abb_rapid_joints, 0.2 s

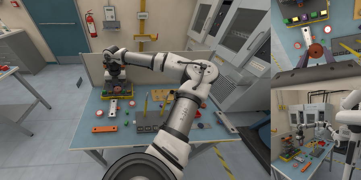R joints 36 109 -87 106 -71 87 60, 692 160 224, 2 1 -100, 18 -98 -1, 47. Torso joints 668. Base. Camera 253 8 644, 72 7 -69, 9 -100 0
MoveAbsJ [35.9,109.4,-86.7,106.2,-71.3,86.7,59.8], vmax, fine, tool0;
g_MoveTo 46.7;
Set_torso [668.4];
Set_base [0.0,0.0,0.0];

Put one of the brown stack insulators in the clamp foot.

MoveAbsJ [44.8,108.6,-81.0,109.6,-70.0,91.2,67.0], vmax, fine, tool0;
g_MoveTo 34.8;
Set_torso [669.2];
Set_base [-0.1,-0.1,0.0];
